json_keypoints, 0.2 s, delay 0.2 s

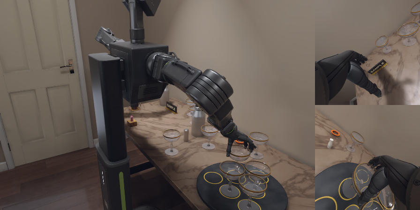R 311 -378 148, 7 -1 -100, 98 -19 7, 81, tips 2 -11 102, 20 87 103, 2 90 103, -13 87 101, -24 97 79. L 389 414 232, 0 0 -100, -100 0 0, 81, tips 13 10 103, 18 -89 104, 3 -90 105, -11 -90 102, -24 -88 86. Base. Camera -381 -951 675, 45 82 -35, 87 -49 -2
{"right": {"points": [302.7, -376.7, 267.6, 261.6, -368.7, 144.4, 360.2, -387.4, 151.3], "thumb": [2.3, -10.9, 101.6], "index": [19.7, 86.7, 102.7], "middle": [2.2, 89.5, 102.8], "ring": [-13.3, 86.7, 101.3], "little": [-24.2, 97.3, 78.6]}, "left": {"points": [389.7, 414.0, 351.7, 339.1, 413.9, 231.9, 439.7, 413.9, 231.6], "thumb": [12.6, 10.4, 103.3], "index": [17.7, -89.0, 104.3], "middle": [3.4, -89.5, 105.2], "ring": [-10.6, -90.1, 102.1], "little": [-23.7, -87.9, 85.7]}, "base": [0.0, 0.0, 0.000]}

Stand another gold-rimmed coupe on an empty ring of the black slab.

{"right": {"points": [299.7, -378.0, 244.1, 263.5, -370.0, 121.2, 353.2, -387.1, 127.7], "thumb": [1.7, 8.9, 105.3], "index": [19.5, 79.4, 103.9], "middle": [2.2, 83.5, 103.3], "ring": [-12.6, 77.7, 102.3], "little": [-23.5, 98.0, 77.8]}, "base": [-0.1, 0.0, 0.000]}
